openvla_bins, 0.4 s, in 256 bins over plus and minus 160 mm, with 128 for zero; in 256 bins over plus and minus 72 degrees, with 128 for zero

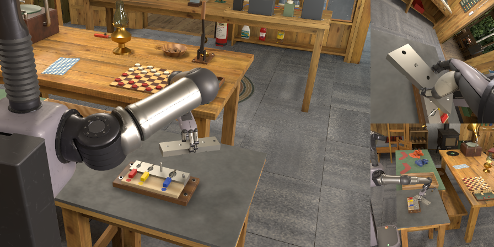R 14 66 1288, -3 87 50, 29 49 -82, 46, tips 12 11 105, 19 70 105, 5 70 105, -8 36 47. Base. Camera 816, 3 -87 -49

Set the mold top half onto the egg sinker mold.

84 136 116 127 162 148 99 128 128 128 128 128 128 128 128 128 128 128 128 128 128 128
